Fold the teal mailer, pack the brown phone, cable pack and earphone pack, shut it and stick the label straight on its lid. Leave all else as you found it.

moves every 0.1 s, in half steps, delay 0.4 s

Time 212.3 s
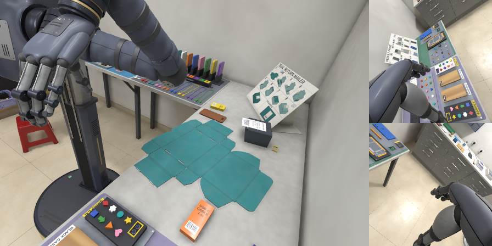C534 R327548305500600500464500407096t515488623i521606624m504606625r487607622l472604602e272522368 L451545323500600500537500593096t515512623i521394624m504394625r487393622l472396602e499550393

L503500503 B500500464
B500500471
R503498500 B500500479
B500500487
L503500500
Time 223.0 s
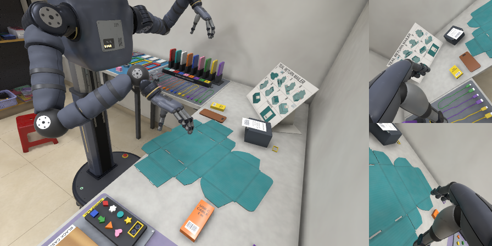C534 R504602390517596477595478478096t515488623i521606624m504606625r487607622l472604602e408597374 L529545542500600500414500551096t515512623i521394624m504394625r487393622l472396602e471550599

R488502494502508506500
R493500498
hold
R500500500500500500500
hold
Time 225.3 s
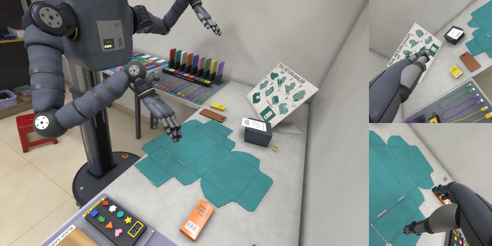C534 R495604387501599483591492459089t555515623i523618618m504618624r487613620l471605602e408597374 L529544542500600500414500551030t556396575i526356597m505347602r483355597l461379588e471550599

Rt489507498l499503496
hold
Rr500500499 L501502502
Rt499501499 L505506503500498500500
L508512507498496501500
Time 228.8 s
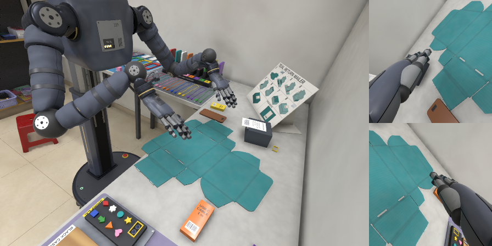C534 R495604387501599483591492459030t556604575i527644597m505653602r483645597l461621588e408597374 L553607462507600499441505581029t556396575i526356597m505347602r483355597l461379588e496599540

L495494481501504494500
L498498491
hold
hold
hold
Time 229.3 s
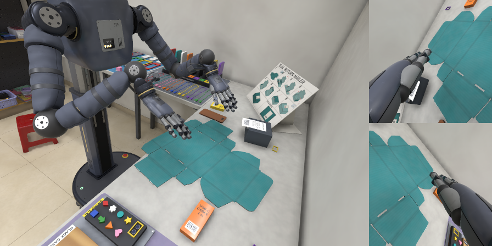C534 R495604387501599483591492460030t556604575i527644597m505653602r483645597l461621588e408597374 L551604449516599501450507587029t556396575i526356597m505347602r483355597l461379588e500597531

hold
R516534485 L517536486500502500500
R534570469 L533570471
R542584463 L541584464
R542584463 L542584463
R539584466 L539582466
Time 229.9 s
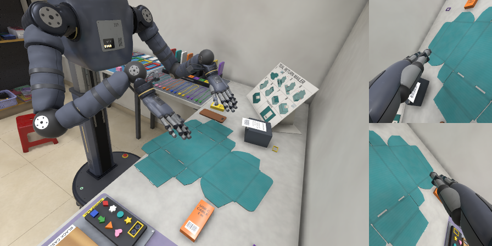C534 R495605386502599483591492460030t556604575i527644597m505654602r483645597l461621588e408597374 L551605448517599500451508587030t556396575i526356597m505347602r483355597l461379588e500597531

R534576469 L533574468
R522546482 L520546481
R508516494 L508516494
hold
hold
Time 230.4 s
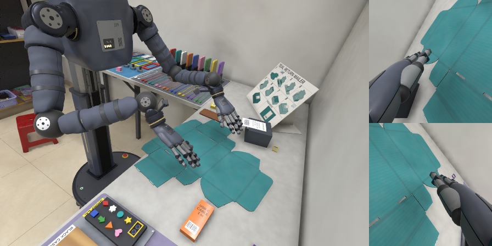C534 R506628376501599484591493459030t556604575i527644597m505653602r483645597l461621588e406599376 L562628439516599501451507587030t556396575i526356597m505347602r483355597l461379588e499599524

L500498500498500501500
hold
R497514500 L498512501
R494536502 L493534501
R491548502e485506504 L490548500
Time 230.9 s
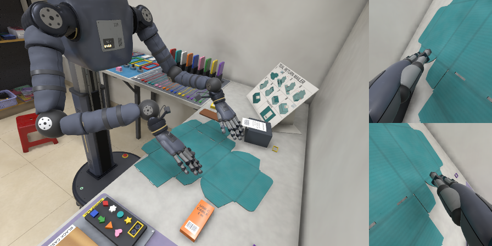C534 R508631375501599483591492460030t556604575i527644597m505653602r483645597l461621588e407600377 L564632437517599500451508587030t556396575i526356597m505347602r483355597l461379588e498599521

R494544502 L493548501
R497540500 L496540501
R500534500 L498534501
R494522502 L493522503
R485508507500498500500 L480510511500498500500
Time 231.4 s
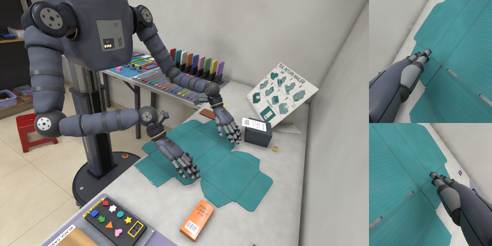C534 R507639375501599483591492460030t556604575i527644597m505653602r483645597l461621588e405601378 L563639437516599500451508587030t556396575i526356597m505347602r483355597l461379588e496601521

R475502507500496500500i500497503 L467500516500494500500i500503503
R469500510500494500500i500497503 L456500522500494500500i501503503
R466500509500492500500i500498502 L451500525502494499500i501502501
R465502508500492500500i501500499 L448502524503492500500i501499498m500501501
R465502508501492502500m500499501 L448502522501492502500
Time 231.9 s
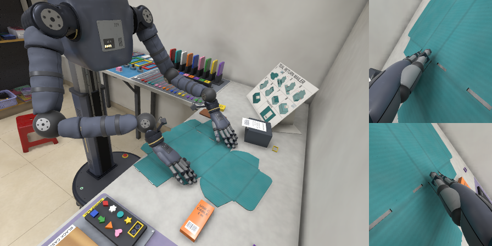C534 R504645376502599483591492460030t556604575i526645596m505654602r483645597l461621588e402602380 L560646439516599500450508586030t556396575i526356596m505346602r483355597l461379588e493603522

R467500506501492502500 L448502519501492502500i501500500
R468500505500492500500 L451500519500492500500m500501501
R471500506500492500500 L453500518500492500500i500500501
R477502506501494502500 L461500516501494502500m500501502
R483500504501496502500m499498502 L469500512501496502500
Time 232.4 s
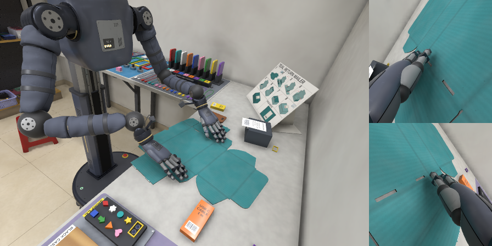C534 R495645378503599484594491467030t556604575i527643596m505654601r483645597l461621588e392602377 L546645445516599501444509582030t556396575i527356596m504346601r483355597l461379588e483608530

R488500502i499500501 L481502508m500502502
R496502501500498500500 Lm500501501
hold
Rm501498502
Ri500500499 L500500500i500501501m501502501
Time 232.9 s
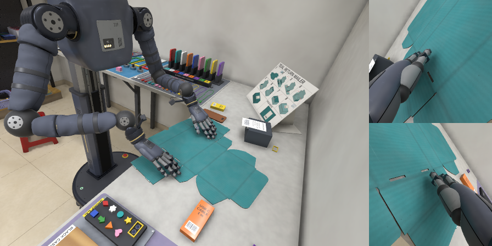C534 R489645380504599484596491473030t556604575i527643596m504654601r483645597l461621588e385600375 L535645450516599502439509579030t556396575i527356597m504346601r483355597l461379588e473611536

R502490499m501498503 L507490497
R509472498501504502500i501500500m502498503 L522474490503502500500i500501500
R526470494501508502500m501500501 L543470483500506500500i500500499
R543486493500512500500i500500501m500501498 L561484476500510500500i500499499m500499500
R553498493498514501500e558510515 L571498473500512500500
R555504491498514501500 L571502470500514500500
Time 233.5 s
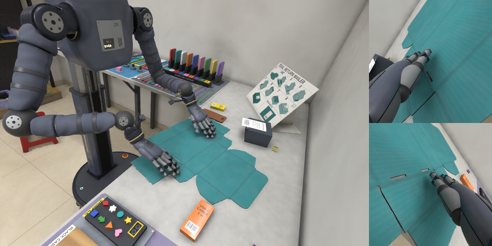C534 R488645380505599484596491473029t556604575i526643596m504653603r483645597l461621588e384599375 L535645449516599502439509579029t556396575i527357598m504347602r483355597l461379588e473611536

R545510492500512500500i500500499m500501499 L565506473500512500500
R525518495500508500500i500499500 L554512477499508498500
R510524497 L536520484499506498500
R503526500 L515528493
R494520502 L495526504
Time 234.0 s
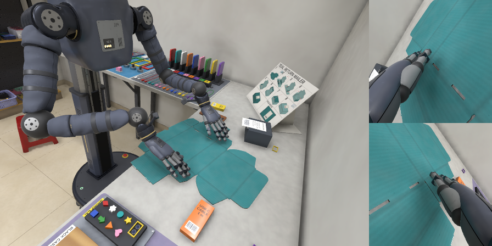C534 R500641378502599484592492463030t556604575i527644597m504653602r483645597l461621588e397601377 L551641443516599501447508585029t556396575i527356597m505347602r483355597l461379588e487606528

R484512505500498500500 L479514512500496500500i500500499
R475508507501494502500i501499502 L464508519501494502500i501501501m500501500
R468504508501492502500i501497504m500498502 L451506525501492502500i501503503m500501501
R465504508500490503500i501498503m500498503 L443504525501490502500m500502502
R465504505500488503500i501496505 L442504527504490502500i502503504m501502502
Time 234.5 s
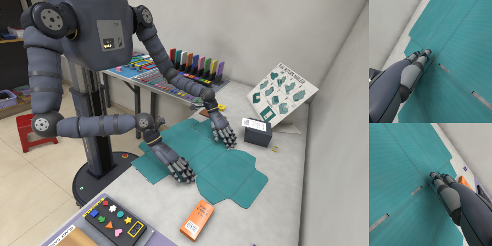C534 R503646377502599483591491459031t556604575i526645594m504654601r483645597l461621588e400603380 L559646439517599499451509587031t556396575i526355595m504346601r483355597l461379588e492604524

R467504504503488503500i501496505m500498503l499502497 L445504524504490502500m501503503
R470504504503490503500i501495506 L448504522501490502500i502503504m501502503
R473506504501492504500m501497503 L453506518501492502500i502505505
R477506503501494504500i500495506 L461506516504494502500i501505505m501503504
R484506503501496504500 L473504511i501505506
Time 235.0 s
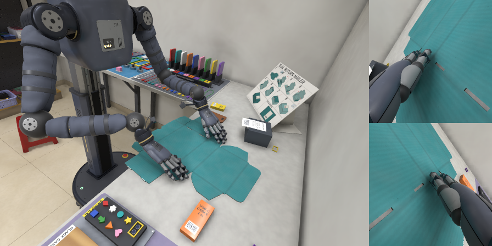C534 R496647379504598483594490467032t556604575i527646594m504655600r483645597l461621587e392602378 L547647445517599500444509583031t556396575i526354594m504345600r483355597l461379588e482609531

Ri500495506 L487506506i501504505
R496508501501498504500 Li501505506l499498497
R496508501
hold
Ri501495505e499506508
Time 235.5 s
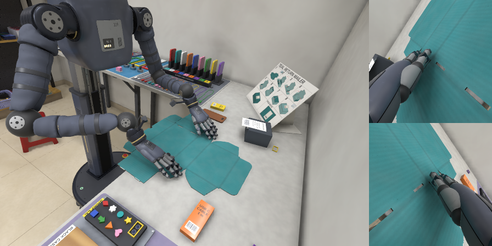C534 R490646380506598484596490473031t556604575i527645595m504654602r483645597l460621588e386600375 L536646449517599501439510579030t556396575i527356595m504346601r483355597l461379587e473611535

Rm501498503e495524535
Ri501495506e494538559
Ri501494507e496542571 Lm502503503
Rm501499501e499540575 Li502505506
Ri501493507e505536579
